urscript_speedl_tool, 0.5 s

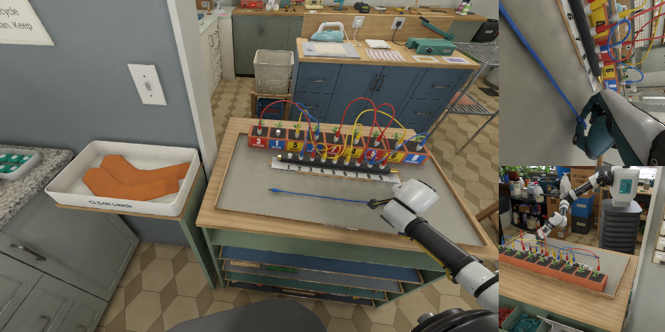R 540 621 401, 53 84 -13, 16 5 99, 2, tips 18 33 108, 19 56 109, 6 43 67, -10 40 60, -21 40 54. Base. Head -13 45. Camera 644, 0 72 69, 100 0 0

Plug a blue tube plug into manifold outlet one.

speedl(in_tool([-0.025, -0.001, -0.038, 0.01, 0.00, 0.01]), a=5)
rq_move(255)
set_thumb([-0.002, -0.016, 0.010])
set_index([-0.004, 0.014, 0.012])
set_middle([0.000, 0.002, -0.005])
set_ring([0.000, 0.003, -0.006])
set_little([-0.001, 0.003, -0.005])
set_base([0.000, 0.000, 0.000])
set_head([0.00, 0.00])
